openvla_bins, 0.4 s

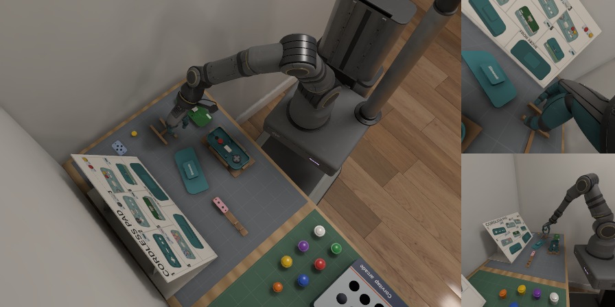R -167 -76 1323, -1 40 92, -81 54 -24, 17, tips 13 18 104, 13 60 105, 6 36 62. Base. Camera 1275, 3 -38 -93

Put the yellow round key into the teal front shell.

50 124 137 110 157 176 54 128 128 128 128 128 128 128 128 128 128 128 128
